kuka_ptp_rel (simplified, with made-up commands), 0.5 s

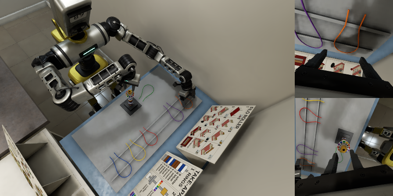R joints 104 8 -81 85 103 -102 -41, 409 26 265, 0 0 -100, -87 -50 0, 36. L joints 60 27 -36 51 42 -70 6, 682 320 69, 50 -2 -87, 3 100 -1, 97. Torso joints 461. Base. Camera 734 -232 984, -26 35 -90, 72 69 6

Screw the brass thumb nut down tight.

R: PTP_REL {A1 -1.29, A2 0.29, A3 -0.63, A4 1.02, A5 -1.07, A6 1.00, A7 0.33}
L: PTP_REL {A1 0.08, A2 -0.12, A3 -0.08, A4 -0.39, A5 -0.26, A6 0.12, A7 0.20}
